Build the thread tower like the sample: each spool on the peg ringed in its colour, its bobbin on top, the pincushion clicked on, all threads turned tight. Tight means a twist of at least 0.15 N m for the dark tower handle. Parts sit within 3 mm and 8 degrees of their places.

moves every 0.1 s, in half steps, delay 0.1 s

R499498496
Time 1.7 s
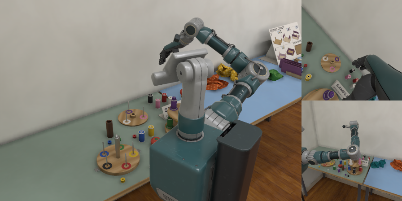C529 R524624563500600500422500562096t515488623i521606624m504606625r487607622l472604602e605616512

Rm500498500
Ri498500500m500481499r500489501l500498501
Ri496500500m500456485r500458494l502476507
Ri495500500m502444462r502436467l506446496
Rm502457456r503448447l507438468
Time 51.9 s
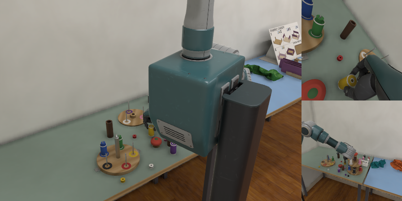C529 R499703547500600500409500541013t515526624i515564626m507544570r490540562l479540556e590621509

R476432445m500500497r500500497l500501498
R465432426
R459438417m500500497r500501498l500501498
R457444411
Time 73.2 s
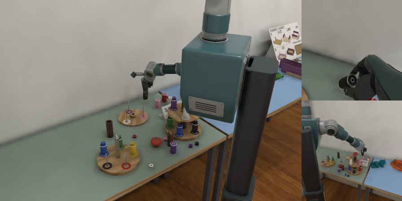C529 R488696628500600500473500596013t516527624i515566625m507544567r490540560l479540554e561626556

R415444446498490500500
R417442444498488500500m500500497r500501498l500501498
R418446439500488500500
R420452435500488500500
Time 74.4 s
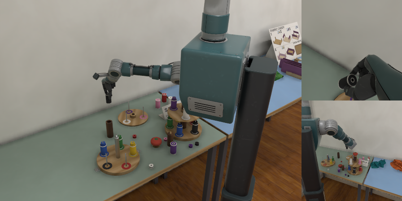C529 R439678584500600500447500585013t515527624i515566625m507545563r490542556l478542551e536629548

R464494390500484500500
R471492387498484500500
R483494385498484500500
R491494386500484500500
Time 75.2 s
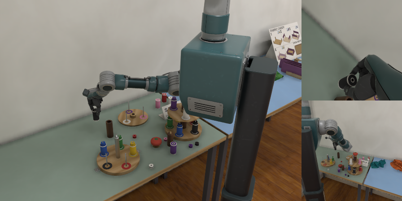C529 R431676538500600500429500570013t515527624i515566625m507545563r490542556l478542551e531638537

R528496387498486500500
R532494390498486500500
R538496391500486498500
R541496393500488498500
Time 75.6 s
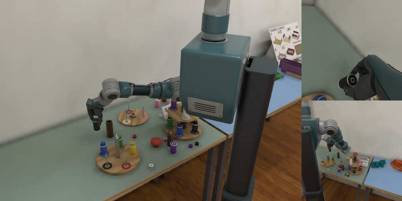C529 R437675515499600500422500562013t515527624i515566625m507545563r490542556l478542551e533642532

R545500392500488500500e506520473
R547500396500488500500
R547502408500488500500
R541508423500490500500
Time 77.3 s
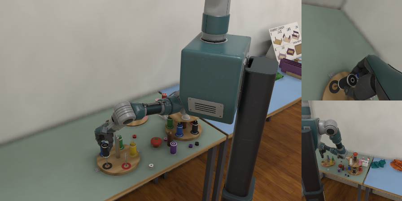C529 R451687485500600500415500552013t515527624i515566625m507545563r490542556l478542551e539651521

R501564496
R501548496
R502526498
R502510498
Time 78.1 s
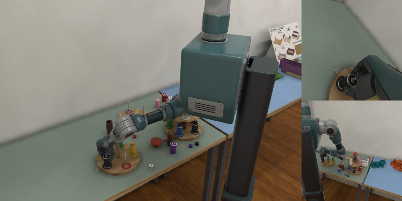C529 R451701485500600500415500553013t515527624i515566625m507545563r490542556l478542551e542652519

Rt500499500i500501500r500499500
Rt500499500i500501500r500499500
Rt500498500i500502500
Rt500498500i500502500
Rt500494500i500506500m500500502r500500502l500499501
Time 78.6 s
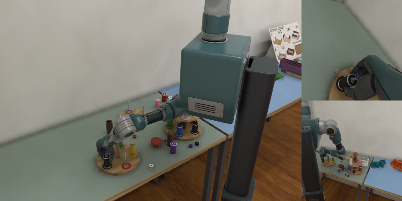C529 R451701485500600500415500552017t515525624i515568625m507545563r490542556l478542551e541652519

Rt500495500m500499506r500499504
Rr500501505l501498505
Rm499500506r500499506l501499503
R502492498t500498500i500502500m499500506l501499506
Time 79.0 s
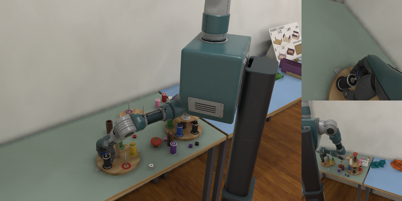C529 R451701485500600500415500552024t515520624i515574626m507544568r490541560l478540554e541652519

R502474498r500498503l500499504
R504452501m500500502r500500502l500499504
R512430510500504500500m500500502r500500502
R524420527500508500500e505488532
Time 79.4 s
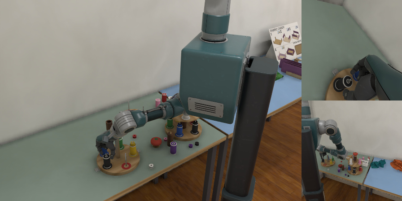C529 R451694486500600500415500553026t515518624i515576626m506543573r490540565l478539559e541652520

R539420547500512500500
R550430565500516500500
R559442574500518498500
R562460578502520498500
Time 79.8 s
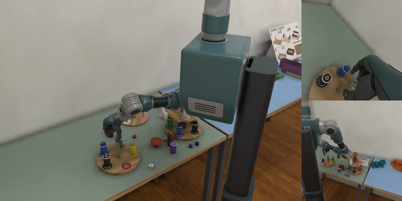C529 R460679497499600499420500561026t515518624i515576626m506543574r490540566l478539560e546649528

R563484586502522498500e566476549
R564504592502524500500e576470551
R564512594500524500500e580466549
R562512594500524500500e579462545
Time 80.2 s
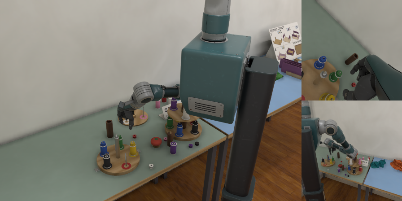C529 R473676515500600500431500573026t515518624i515576626m506543574r490540566l478539560e559644537

R561510596500524500500
R557510597502524500500
R555510597502524498500
R553512599502524498500e560444538
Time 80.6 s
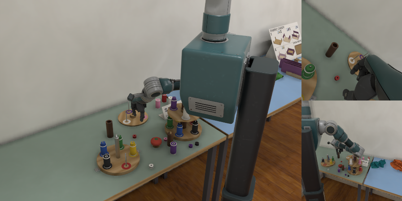C529 R485679536500600500445500583026t515518624i515576626m506543574r490540566l478539560e575636546

R553512601500524500500
R551510602500522500500
R549510602502524500500
R545510602502524500500
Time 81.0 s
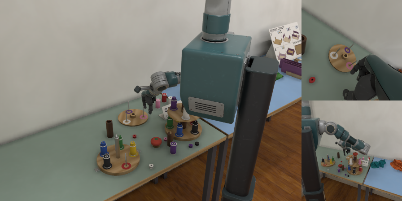C529 R496681557500600499459501591026t515518624i515576626m506543574r490540566l478539560e586624552

R544510603502524500500e528448522
R542510605500524500500
R540510605500524500500
R538510606502522500500
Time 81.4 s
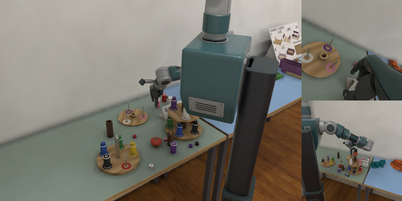C529 R505684580500600499476501597026t515518624i515576626m506543574r490540566l478539560e592615557

R538510606502522500500
R534510608502524500500
R530510609502524500500
R528512607502524500500e477508505
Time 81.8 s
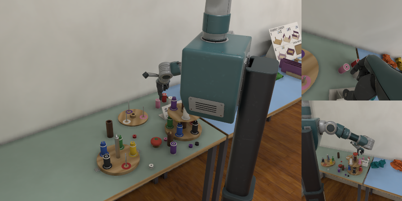C529 R512686603500600500492500600026t515518624i515576626m506543574r490540566l478539560e592611558

R528512607502522500500e468516505
R526512605502522500500e458526502
R523516600500522500500e447532500
R517520584502518500500e443530498
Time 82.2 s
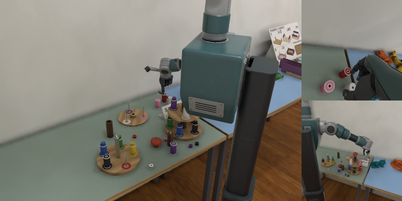C529 R518689626500600499508501600026t515518624i515576626m506543574r490540566l478539560e586615559

R510528551502512500500
R505526521
R503514504
hold
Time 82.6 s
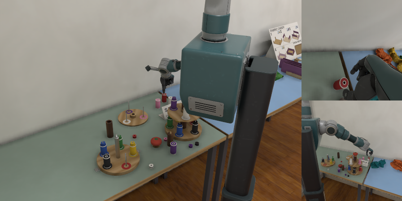C529 R520694636500600499516501599026t515518624i515576626m506543574r490540566l478539560e577620558

R499498496
hold
R499504496
R501518496
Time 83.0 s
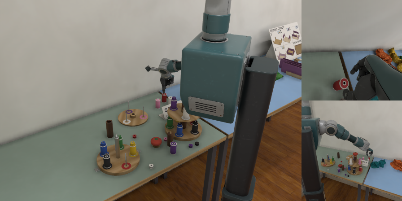C529 R520695636500600500516500599026t515518624i515576626m506543574r490540566l478539560e576620558

R501532496
R502540498
R502538498
R501530496
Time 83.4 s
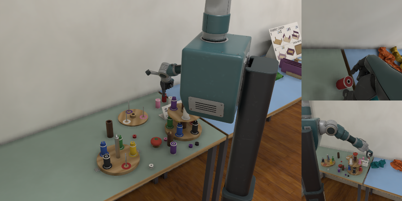C529 R520702636500600499516501599026t515518624i515576626m506543574r490540566l478539560e574623557

R501518496
hold
R502500498
hold
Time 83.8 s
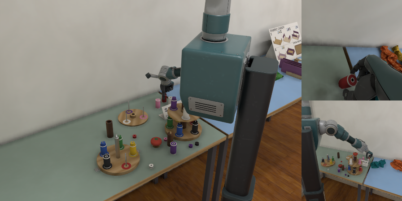C529 R520705636500600500516500599026t515518624i515576626m506543574r490540566l478539560e571626556

hold
Rt500505500i500494500
hold
Ri500494500
Rt500504500i500494500
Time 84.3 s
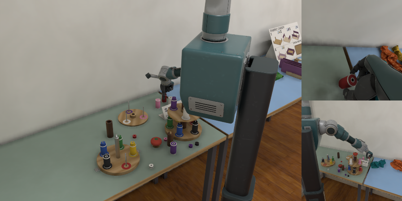C529 R520706636500600500516500599021t515522624i515572626m506543574r490540566l478539560e571626556

Rt500504500i500494500
Rt500504500i500494500
Rt500504500i500494500
Rt501503499i501495498
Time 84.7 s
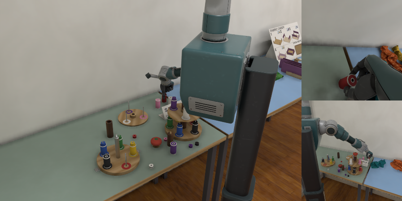C529 R520706636500600500516500599015t515525625i515566626m506543574r490540566l478539560e571626556

Rt501508498i501491497m500500497r500500498l501500498
Rt501513496i502487495r500500497
R501490496t501514497i501488497m500500497l501501497
R501472496m500500497r500500497
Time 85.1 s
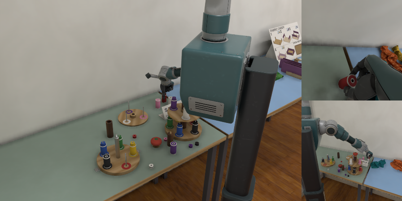C529 R520706636500600500516500599013t515526624i515564625m506544572r490540564l479539558e571626556

R501448492i502488497m500500497r500500497l501500497
R498422484500496500500m500500497l500500498
R494414473500492500500m500500497r500500497l500500498
R490426457500488500500m500500497l500500498e545454516
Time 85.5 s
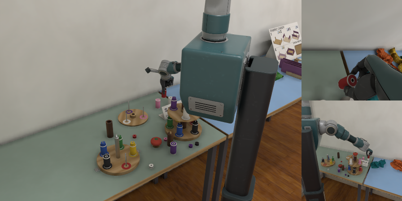C529 R519694634500600500514500599013t515526624i515565626m506544569r490540561l479540555e577621557

R483448438498482500500e542458512
R475468415498476500500m500500497r500501498l500501498e541464506
R469480399498472500500
R468484392500470500500
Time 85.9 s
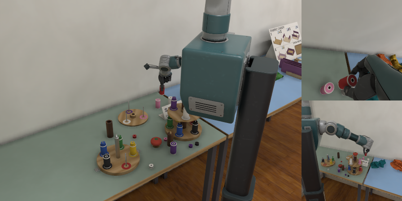C529 R515684620500600500500500600013t515526624i516565626m506544565r490540558l479540553e587613560

R467484390500470500500m500501498r500501499l500501499
R467486390498472500500
R468488392498474500500
R467492390498474500500r499501499e504502497
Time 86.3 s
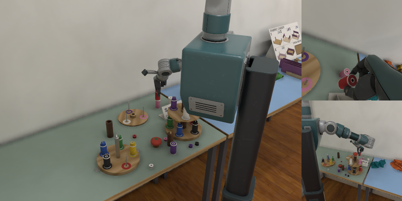C529 R508681598500600500479500598014t515526624i516565626m506545563r490541557l478541552e592609559

R467492390498476500500e499510496
R465492390500476500500e495520493
R465492390500478500500
R465492390498480500500
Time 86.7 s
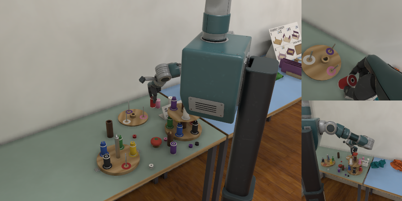C529 R501680576500600501463500593014t515526624i516565626m506545563r490542556l478542551e592612558

R468492392498480500500
R468492392500480500500
R467492390500482500500
R465492390500484500500
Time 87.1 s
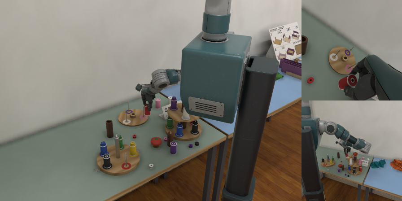C529 R494678553500600500450500587014t515526624i516565626m506545563r490542556l478542551e587622554

R466492392500484500500e457554470
R468492392498486500500e453552469
R468492392498486500500e448554461
R467492390500488500500e443556454
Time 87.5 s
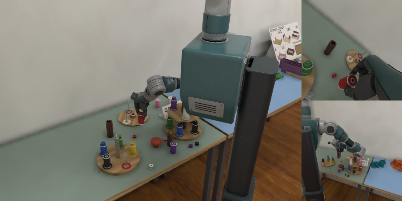C529 R487677531500600500441500581014t515526624i516565626m506545563r490542556l478542551e578634547

R467492390500490500500e438552449
R467492390500490500500
R467496390500490500500
R468498392500492500500
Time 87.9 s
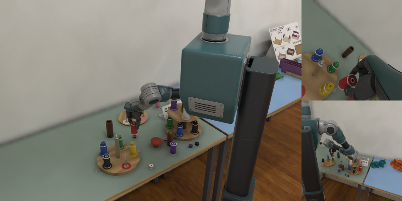C529 R479675509500600500435500576014t515526624i516565626m506545563r490542556l478542551e565645536

R468500396500494500500e438532436
R472504407500494500500e445524443
R479512428e465516457
R490526459498498500500e490510475
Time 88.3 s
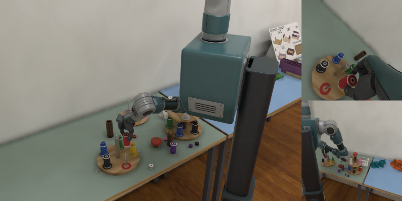C529 R473676488500600500431500573014t515526624i516565626m506545563r490542556l478542551e552653522

R497528482
hold
R502504498
hold
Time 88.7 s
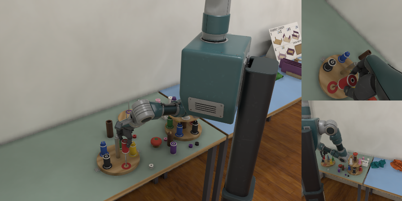C529 R472680485500600500431501573014t515526624i516565626m506545563r490542556l478542551e551654519

hold
R500508498
R498516500
R500524500
R500528500
